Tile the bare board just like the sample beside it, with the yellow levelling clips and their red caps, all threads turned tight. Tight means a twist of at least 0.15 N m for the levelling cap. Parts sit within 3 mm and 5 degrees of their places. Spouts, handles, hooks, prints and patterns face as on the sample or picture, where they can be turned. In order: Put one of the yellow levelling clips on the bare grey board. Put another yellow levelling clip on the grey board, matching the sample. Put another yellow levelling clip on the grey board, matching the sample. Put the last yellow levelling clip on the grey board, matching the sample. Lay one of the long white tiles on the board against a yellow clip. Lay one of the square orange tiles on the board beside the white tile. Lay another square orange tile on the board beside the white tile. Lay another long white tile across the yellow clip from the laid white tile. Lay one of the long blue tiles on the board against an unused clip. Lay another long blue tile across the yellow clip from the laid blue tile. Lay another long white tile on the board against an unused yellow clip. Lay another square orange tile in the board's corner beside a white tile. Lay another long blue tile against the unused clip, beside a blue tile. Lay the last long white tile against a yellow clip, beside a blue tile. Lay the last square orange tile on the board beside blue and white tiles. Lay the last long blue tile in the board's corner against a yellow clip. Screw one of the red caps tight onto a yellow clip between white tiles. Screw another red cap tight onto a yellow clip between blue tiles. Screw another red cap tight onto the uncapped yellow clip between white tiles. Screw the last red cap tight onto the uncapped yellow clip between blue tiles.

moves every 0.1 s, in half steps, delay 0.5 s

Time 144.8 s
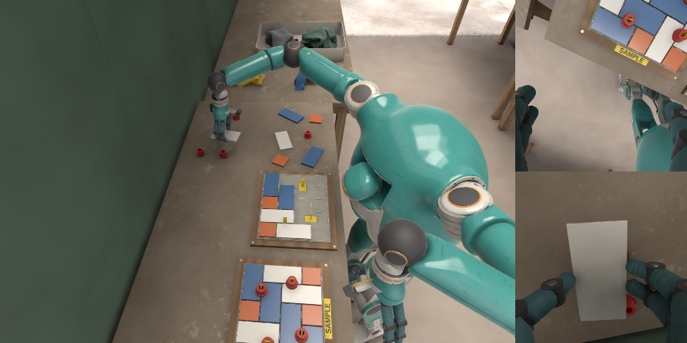C546 R455728512500600499472499404050t500465645i512533647m488533646e524660541 L551682319501600500470500595126t500575645i512426647m488426647e616645289

B496498497
B486494488
B472488476
B459482466
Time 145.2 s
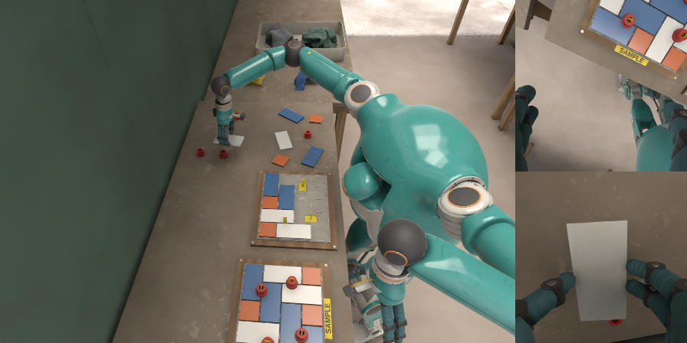C546 R458728507500600498474498404050t500465645i512533647m488533646e524659542 L551682319501600500470500595126t500575645i512426647m488426647e616645289

R507496507 B451479460
B448478458
B452480460
B460484466
